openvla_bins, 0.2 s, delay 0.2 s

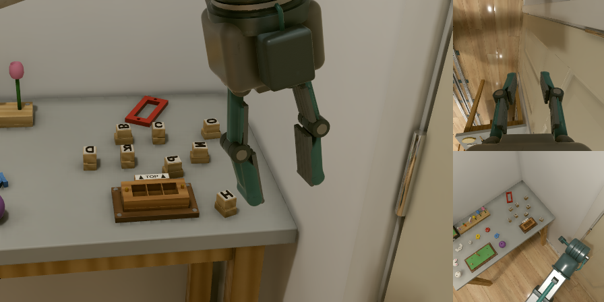R 40 16 551, 14 85 50, 92 -29 24, 38. Camera 605, 7 -85 -52

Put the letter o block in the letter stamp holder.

123 121 164 135 149 136 101
